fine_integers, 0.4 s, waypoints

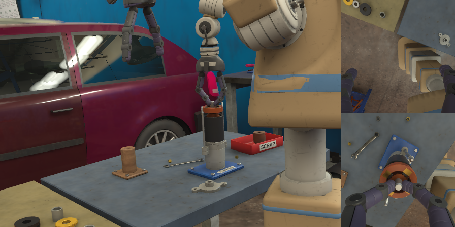R 321 -211 233, 0 0 -100, -100 -3 0, 6, tips 0 -11 145, 0 12 146. L 301 239 426, 0 0 -100, 0 -100 0, 126, tips 0 75 146, 0 -74 147. Base. Camera -159 1047 470, 44 -88 -19, -90 -43 -7
32130,-21086,23277,22521,-21897,-37,622,0,-1119,14493,0,1163,14592,30062,23946,42611,-31408,8,12,12610,0,7456,14602,0,-7407,14654,0,0,0

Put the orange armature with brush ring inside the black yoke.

32127,-21157,22255,22552,-21927,-22,0,0,1218,13212,0,-2219,12500,30098,23949,42620,-31407,5,1,12610,0,7457,14601,0,-7406,14654,-3,-5,-1
